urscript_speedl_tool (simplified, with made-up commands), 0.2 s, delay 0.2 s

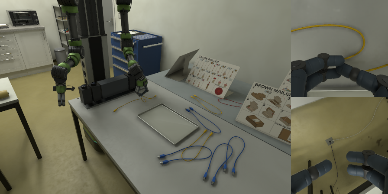R -539 646 939, 1 92 -38, 42 -35 -84, 21, tips 0 -20 129, 12 19 130, -12 18 130. L -15 696 1180, -4 99 -12, 89 9 45, 0, tips 0 4 129, 12 -1 130, -12 -3 131. Base. Camera 1479, 1 51 86, 100 -3 0

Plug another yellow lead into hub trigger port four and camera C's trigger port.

right: speedl(in_tool([0.000, 0.000, 0.000, 0.00, 0.00, 0.00]), a=5)
right: rq_move(212)
right: set_thumb([0.000, 0.000, 0.000])
right: set_index([0.000, 0.000, 0.000])
right: set_middle([0.000, 0.000, 0.000])
left: speedl(in_tool([-0.009, -0.015, 0.038, -0.04, 0.07, -0.03]), a=5)
left: rq_move(254)
left: set_thumb([0.000, 0.031, 0.012])
left: set_index([0.000, -0.030, 0.012])
left: set_middle([0.000, -0.028, 0.007])
set_base([0.000, 0.000, 0.00])
